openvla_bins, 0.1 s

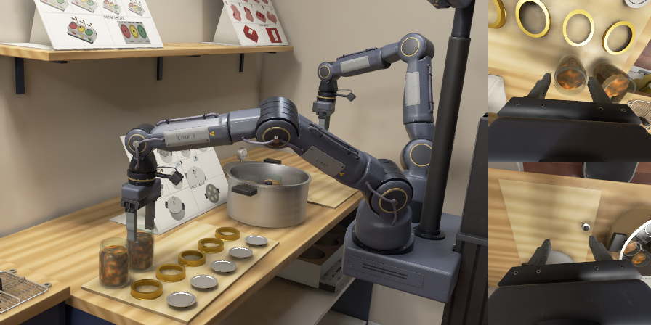R 284 -103 1975, -7 97 25, -33 22 -92, 76. L -249 163 1323, -7 96 26, -33 22 -92, 74. Base. Camera 613, 7 -97 -25

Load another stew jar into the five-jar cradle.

128 128 128 128 128 128 175 128 128 128 128 128 128 117 128 128 128
